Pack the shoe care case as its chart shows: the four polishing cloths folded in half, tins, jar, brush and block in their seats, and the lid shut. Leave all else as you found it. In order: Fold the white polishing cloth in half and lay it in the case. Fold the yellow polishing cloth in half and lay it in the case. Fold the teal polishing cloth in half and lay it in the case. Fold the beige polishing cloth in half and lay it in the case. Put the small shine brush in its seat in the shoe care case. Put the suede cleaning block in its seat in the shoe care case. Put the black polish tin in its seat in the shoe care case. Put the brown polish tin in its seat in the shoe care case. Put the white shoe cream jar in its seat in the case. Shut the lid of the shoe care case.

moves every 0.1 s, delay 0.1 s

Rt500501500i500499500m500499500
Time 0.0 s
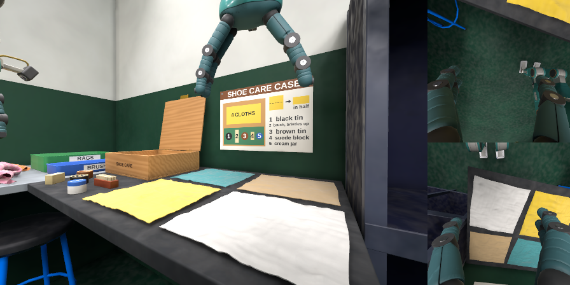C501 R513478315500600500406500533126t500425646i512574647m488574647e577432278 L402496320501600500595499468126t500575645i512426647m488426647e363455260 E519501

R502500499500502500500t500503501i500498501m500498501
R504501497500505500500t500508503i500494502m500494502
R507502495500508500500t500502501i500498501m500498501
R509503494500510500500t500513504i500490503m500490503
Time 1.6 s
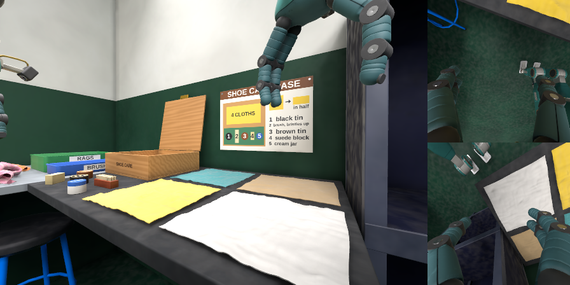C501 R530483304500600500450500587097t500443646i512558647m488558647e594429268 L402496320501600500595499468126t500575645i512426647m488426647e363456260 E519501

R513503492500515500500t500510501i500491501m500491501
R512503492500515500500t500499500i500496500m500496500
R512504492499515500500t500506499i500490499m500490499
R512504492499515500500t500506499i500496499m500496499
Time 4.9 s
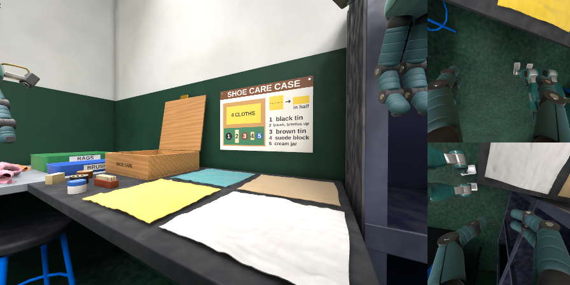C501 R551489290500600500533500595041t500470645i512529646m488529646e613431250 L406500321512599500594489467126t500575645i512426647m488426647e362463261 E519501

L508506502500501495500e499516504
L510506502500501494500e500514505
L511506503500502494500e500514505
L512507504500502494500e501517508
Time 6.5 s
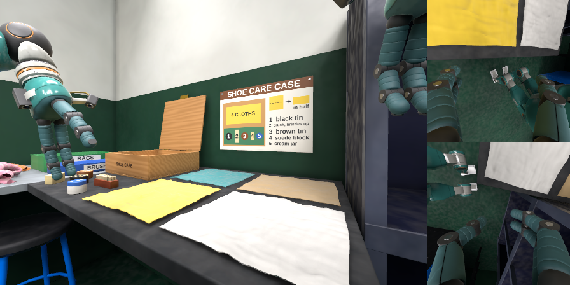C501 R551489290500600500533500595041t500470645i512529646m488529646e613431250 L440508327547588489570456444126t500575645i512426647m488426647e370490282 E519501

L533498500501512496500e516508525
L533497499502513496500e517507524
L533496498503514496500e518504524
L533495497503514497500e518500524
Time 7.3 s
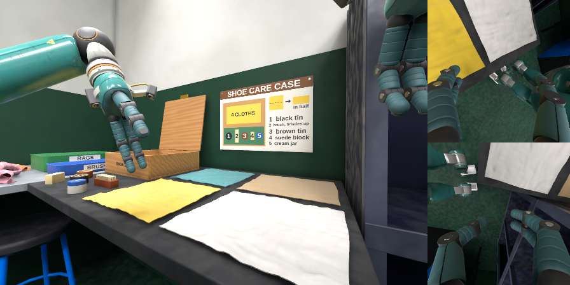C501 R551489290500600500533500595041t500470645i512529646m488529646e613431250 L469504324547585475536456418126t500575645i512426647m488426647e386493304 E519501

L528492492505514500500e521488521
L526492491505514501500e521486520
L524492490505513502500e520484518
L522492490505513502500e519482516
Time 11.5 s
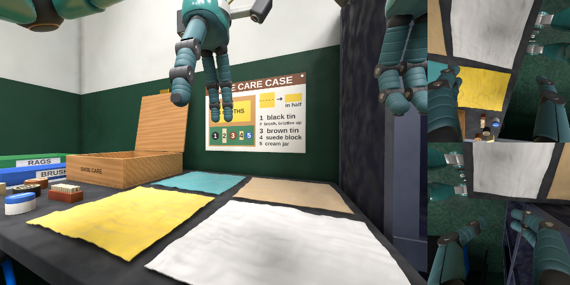C501 R551489290500600500533500595041t500470645i512529646m488529646e613431250 L498489308500600499468499405126t500575645i512426647m488426647e424442322 E519501

B518527476
B515523480
B512518484
B508513489
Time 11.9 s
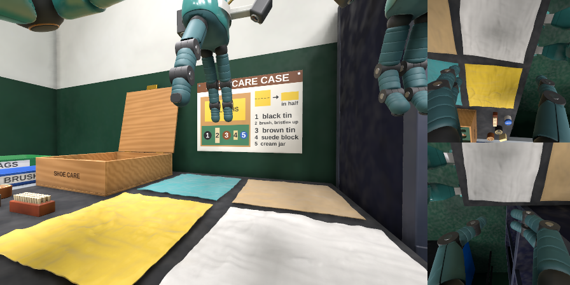C501 R551489290500600500533500595041t500470645i512529646m488529646e613431250 L498489308500600499468499405126t500575645i512426647m488426647e424442322 E519501

B504507494
L501499499501500500500
hold
hold
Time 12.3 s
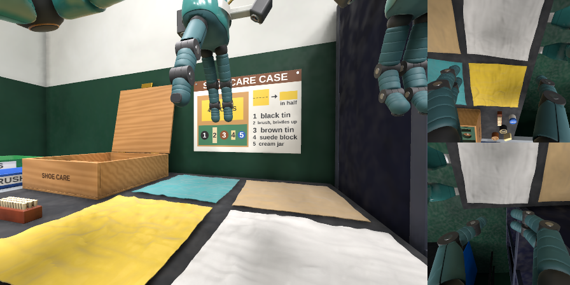C501 R551489290500600500533500595041t500470645i512529646m488529646e613431250 L498489308500600500468500405126t500575645i512426647m488426647e424442322 E519501

hold
hold
E492507
E470527
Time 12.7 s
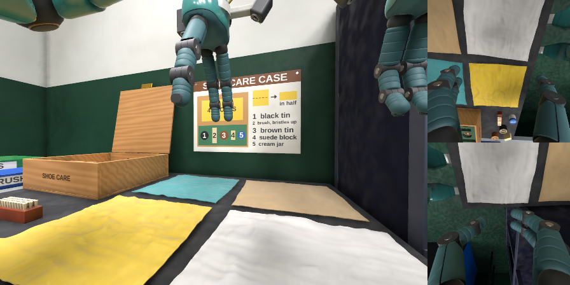C501 R551489290500600500533500595041t500470645i512529646m488529646e613431250 L498489308500600500468500405126t500575645i512426647m488426647e424442322 E519501

E444550
E429563
E436556
hold
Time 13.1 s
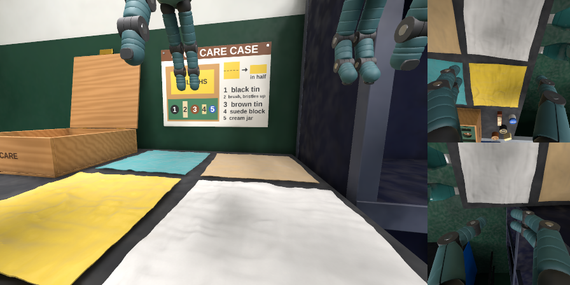C510 R538485298500600500514500599041t500470645i512529646m488529646e607427270 L483485306500600500486500401126t500575645i512426647m488426647e408438305 E508510

hold
hold
hold
hold
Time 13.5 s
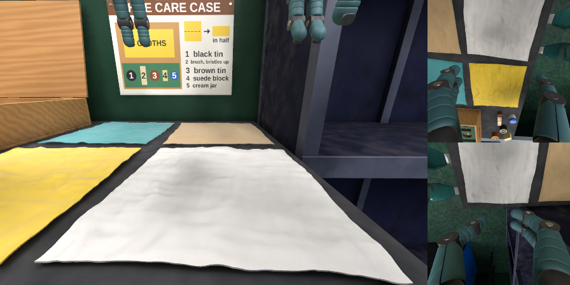C517 R528482302500600500500500600041t500470645i512529646m488529646e600424285 L472482303500600500500500400126t500575645i512426647m488426647e398435292 E500517

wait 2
R500502500 L500502500t500498501i500502501m500502501
R500505500 L501505500t500492503i500506502m500506502
R500509500 L501509500t500496501i500502501m500502501
R499511500 L502511500t500488504i500509503m500509503
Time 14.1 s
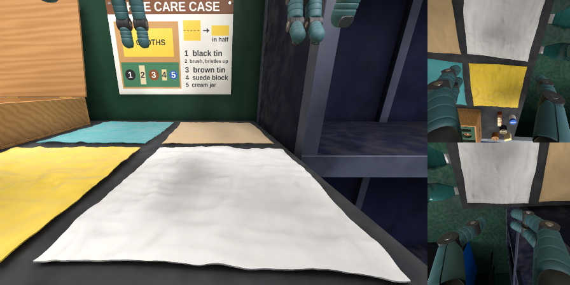C517 R528483302500600500500500600041t500470645i512529646m488529646e600425285 L472483303500600500500500400126t500573647i512428647m488428647e398436292 E500517

R499512499 L502512501t500501498i500500499m500500499
R500512499500501500500 L502512501500501500500t500501497i500505498m500505498
R499513500 L502513500t500503497i500501498m500501498
R499513500 L502513500t500495499i500504499m500504499
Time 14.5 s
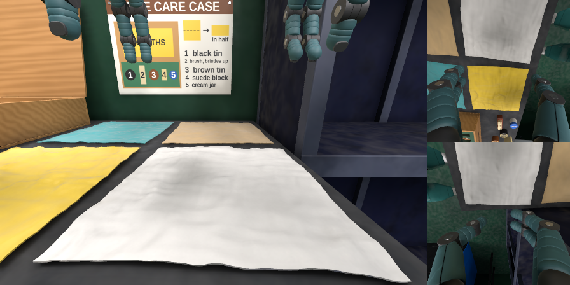C517 R528488302500600500501500600041t500470645i512529646m488529646e600427286 L473488303500600500499500400118t500568647i512433648m488433648e398438293 E500517

R500513500 L501513500t500496500i500503500m500503500
R500513500 L502513501t500492500i500504500m500504500
R499513500 L502513501t500497500i500504500m500504500
R499512500 L502513500500501500500t500494500i500507500m500507500
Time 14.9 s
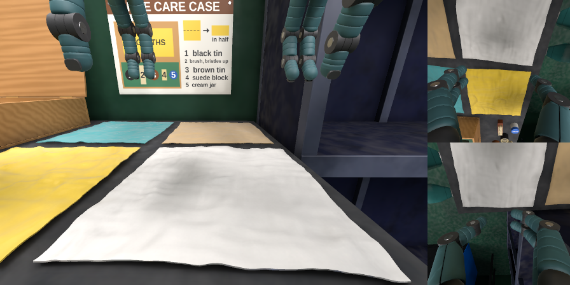C517 R527494302500600500501500600041t500470645i512529646m488529646e600429288 L474494303500600500499500400109t500563646i512437647m488438647e399441295 E500517

R499513499500501500500 L502513500t500497500i500502500m500502500
R500513499 L502513500t500489501i500509501m500509501e502503502
R500513500e499502502 L502513501t500498500i500504500m500504500e501502501
R499513500 L502512500t500493499i500507499m500507499
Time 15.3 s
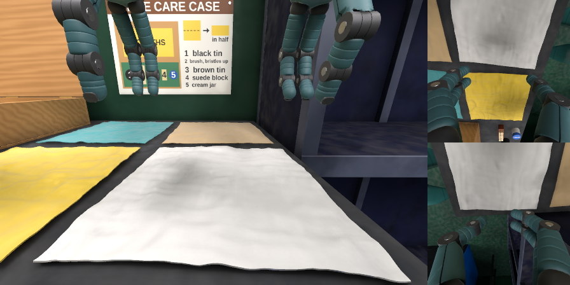C517 R527500302501600500502500600041t500470645i512529646m488529646e599431290 L474500303500600500498500400096t500557646i512443647m488443647e399444296 E500517

R499512500 L502512500t500494499i500507499m500507499
R499512500 L501513501500501500500t500496500i500504500m500504500
R500513500 L501514500t500485500i500513500m500513500
R500513499500501500500 L502513500t500499500i500505500m500505500
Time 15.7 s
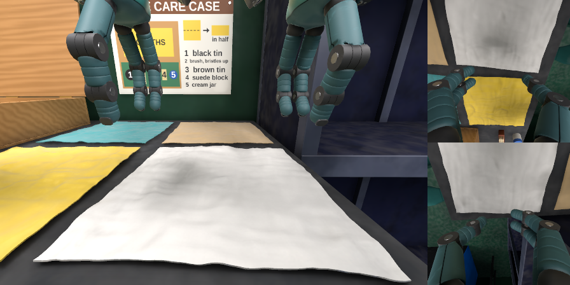C517 R527506302500600500502500600041t500470645i512529646m488529646e599433291 L475506303500600500497500400081t500550646i512451647m488451647e400446297 E500517

R499513500 L502513500t500494500i500504500m500504500
R499513500 L502513501t500503500i500503500m500503500
R499513500 L502513501t500489499i500512499m500512499
R499513499 L502513500t500497500i500505500m500505500
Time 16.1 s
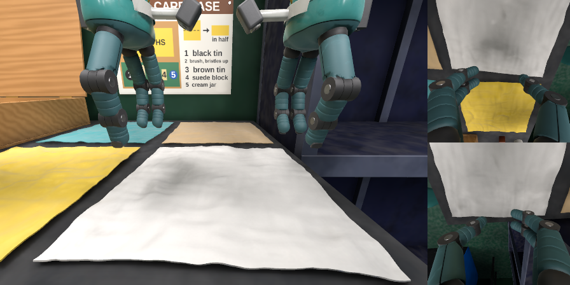C517 R527511302501600500503500600041t500470645i512529646m488529646e598435293 L476511303500600500497500400068t500544646i512458647m488458647e401449298 E500517

R500513500 L502513500500501500500t500495500i500505500m500505500
R500513500500501501500 L502513501t500495500i500505500m500505500
R499512500 L502512500i500505500m500505500
R499510499e496503503 L501510500t500495500i500505500m500505500
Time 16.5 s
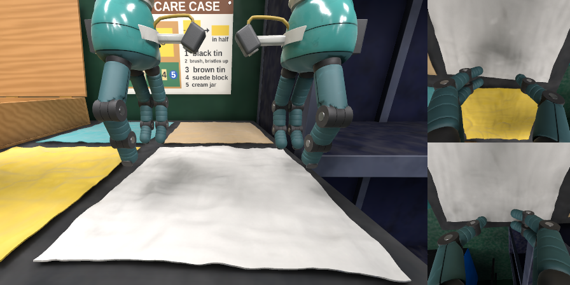C517 R526517302500600500504500600041t500470645i512529646m488529646e597438294 L477517303500600500496500400054t500537646i512466647m488466647e402452300 E500517

R499508500e497500502 L501508500i500501500m500501500
R500507500 L501507500t500489498i500508499m500508499
Lt500497500i500501500m500501500
Lt500491498i500507499m500507499
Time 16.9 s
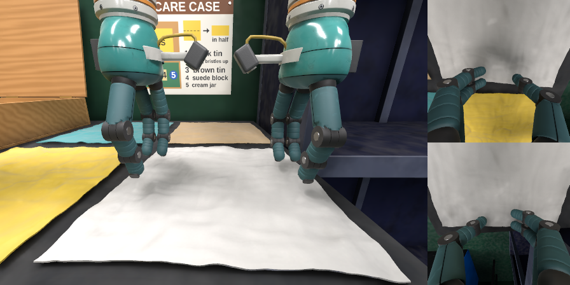C517 R526521302500600500504500600041t500470645i512529646m488529646e596440296 L477521303500600500496500400043t500531645i512471646m488471646e402455301 E500517

Lt500503500i500498500m500498500
hold
L500500501t500504501
R500502500 L500502500t500502501
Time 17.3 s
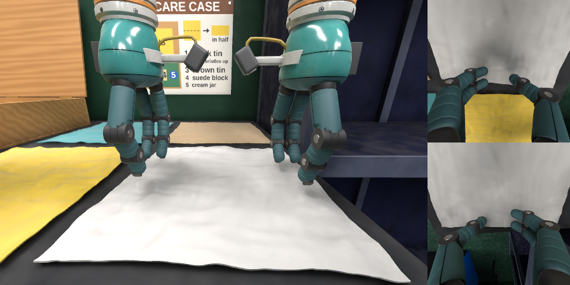C517 R526522302500600500504500600041t500470645i512529646m488529646e596440295 L477522303500600500496500400038t500528645i512473646m488473646e402455301 E500517

R500504501 L500504500
R500505501 L501505499
R500505501 L501505500
R500505501 L500505500
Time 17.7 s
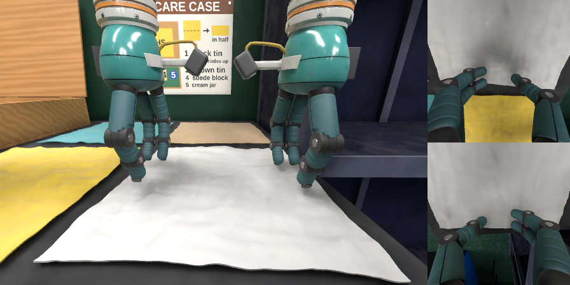C517 R526523302500600500504500600041t500470645i512529646m488529646e596441296 L478523303500600500496500400042t500530646i512471646m488471646e403456301 E500517

R500505501500500499500 L500505500500501500500
L500503499
hold
hold
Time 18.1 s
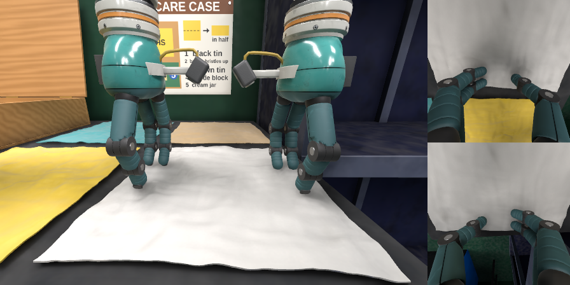C517 R526525303501600500504500600041t500470645i512529646m488529646e595442297 L478525303500600500495500400042t500530646i512471646m488471646e403457301 E500517

hold
R500501500 L500501500
R500502500 L500502500
R500503499 L500503500
R500503499 L500503500
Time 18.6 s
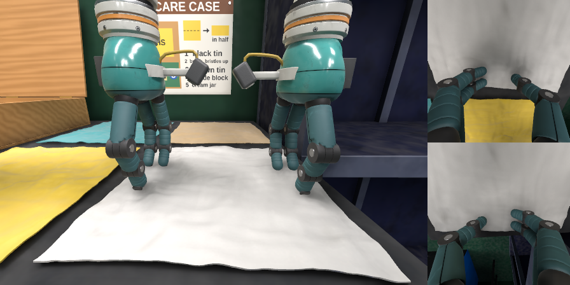C517 R526525303501600500504500600041t500470645i512529646m488529646e595442297 L478525303500600500495500400042t500530646i512471646m488471646e403457301 E500517

R500503500 L500503500
R500503500i500501500 L500503500
Rm500501500 L500503500
L500503501
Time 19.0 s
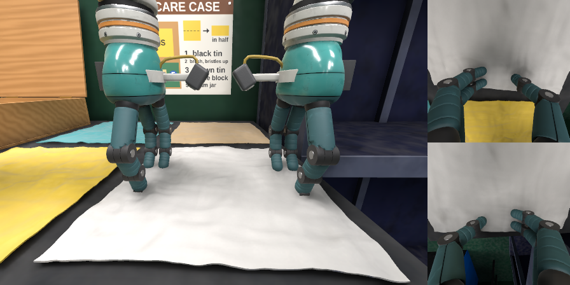C517 R526526303501600500504500600041t500470645i512529646m488529646e595442297 L478527303500600500495500400042t500530646i512471646m488472646e403458301 E500517

Rm500501501
R500503500i500501501 L500503500m500499501
hold
Li500499501
Lt500499500
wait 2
Rt500499501
Li500499500
Lm500498501
Rm500501501
Rt500501500i500499500m500499500 Lt500496499i500502500m500502500
R500503500 Lt500491498i500507499m500507499
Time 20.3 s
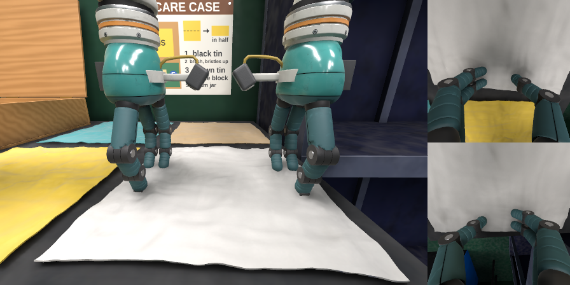C517 R526526303501600500504500600041t500470646i512529647m488529647e595442297 L478527303500600500495500400042t500530646i512471646m488471646e403458301 E500517

L500502501t500485496i500511498m500511498
Ri500499500m500499500 Lt500487497i500511498m500511498
Rt500505499i500497500m500497500 L500503499i500509498m500510498
R500502500t500513496i500491498m500491498 Lt500497500i500504499m500506499
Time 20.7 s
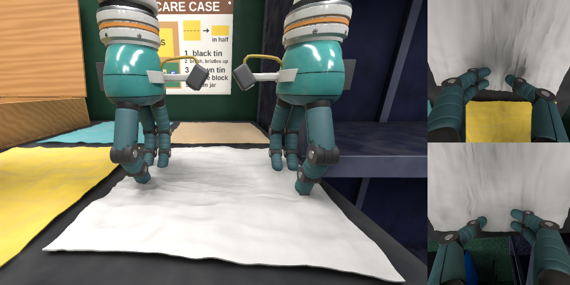C517 R526526303501600500504500600041t500470646i512528647m488528646e595442297 L478527304500600500495500400021t500518642i512480645m488478645e403458301 E500517

Rt500521493i500485496m500485496 Lt500501501i500501500m500504500
R500503499t500518494i500485496m500485496 Lt500503502i500499502m500503501
Rt500491503i500505502m500505502 L500503498t500503502i500498502m500502501
R500500500i500510503m500510503 L500500500500500500500t500503501
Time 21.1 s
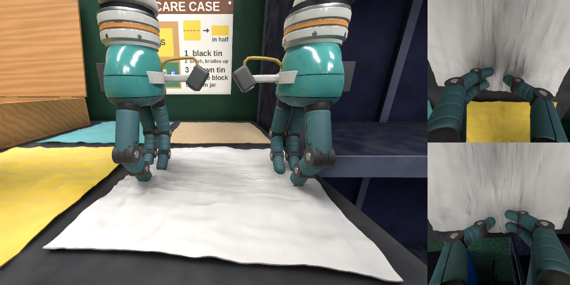C517 R526526303501600500504500600011t500488640i512516644m488516643e595442297 L478527304500600501495501400018t500517643i512483645m488480645e403458301 E500517

Ri500511503m500512503 Lt500501501i500499501
Rt500492502i500510502m500510502 Lm500503500
Rt500493502i500508502m500509502
Ri500508502 Lt500499500
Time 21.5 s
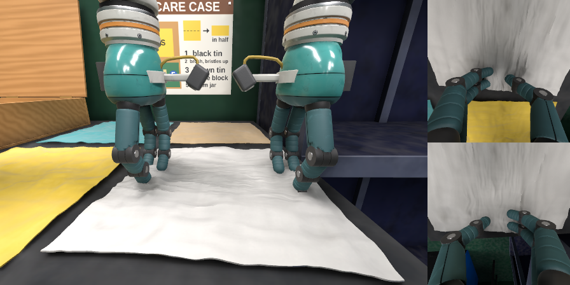C517 R526526302501600500504500600029t500476645i512522646m488523645e595442297 L478527304500600501495501400020t500519645i512483646m488480646e403458301 E500517

Rt500496501i500505502m500506502
Rt500503501i500497501m500497501 Lt500491497i500507498m500509498
Rt500504500i500496500 L500502500t500480491i500515494m500517494
Rt500505500i500495500m500495500 L500503500t500472485i500523490m500525490
